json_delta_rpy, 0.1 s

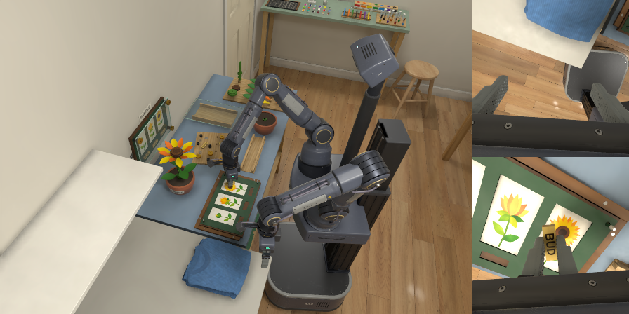R 462 -37 74, 0 0 -100, 29 -96 0, 15. L 321 402 253, 0 0 -100, 0 -100 0, 110. Base. Camera 418 1011 1335, 1 -69 -72, -100 -4 2

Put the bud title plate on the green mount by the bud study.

{"right": {"position": {"x": -7.6, "y": 23.6, "z": -0.5}, "rotation": {"roll": -0.3, "pitch": -0.1, "yaw": 7.6}, "grip": 0.09}}
